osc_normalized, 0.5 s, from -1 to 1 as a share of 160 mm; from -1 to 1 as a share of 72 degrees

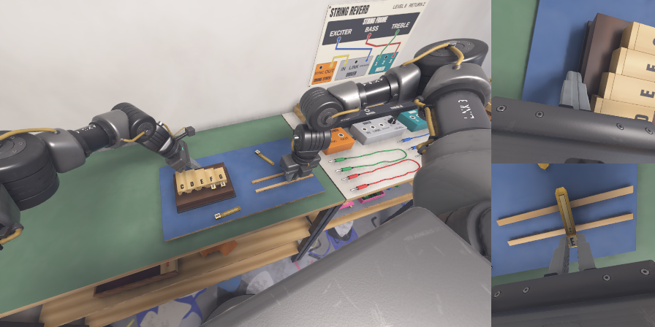R 423 -347 62, 14 -1 -99, -11 -99 0, 14. L 615 -64 46, -5 -48 -88, -99 11 0, 0. Base. Camera 121 -33 603, 59 -27 -76, -42 -91 0

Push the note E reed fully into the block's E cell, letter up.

[-0.008, 0.747, 0.130, 0.000, 0.000, 0.000, 1.00, 0.000, 0.000, 0.000, 0.000, 0.000, 0.000, 1.00, 0.000, 0.000, 0.000]
